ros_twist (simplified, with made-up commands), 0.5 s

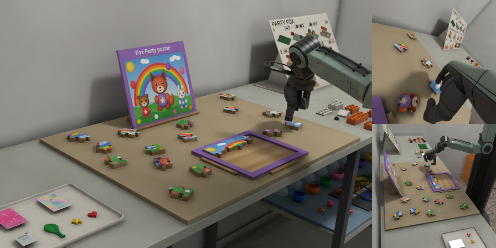R 350 -326 58, 2 1 -100, -1 -100 -1, 30, tips 22 22 130, 22 90 131, 8 52 89, -13 49 80. Base. Camera 302 1242 585, 21 -91 -35, -97 -25 6

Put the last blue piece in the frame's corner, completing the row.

twist: {linear: {x: -0.058, y: -0.072, z: -0.037}, angular: {x: 0.00, y: 0.03, z: -0.53}}
gripper: {position: 0.030}
thumb: {thumb_x: 0.000, thumb_y: 0.000, thumb_z: 0.000}
index: {index_x: 0.000, index_y: 0.000, index_z: 0.000}
middle: {middle_x: 0.000, middle_y: 0.000, middle_z: 0.000}
ring: {ring_x: 0.000, ring_y: 0.000, ring_z: 0.000}
cmd_vel: {linear: {x: 0.000, y: 0.000}, angular: {z: 0.000}}
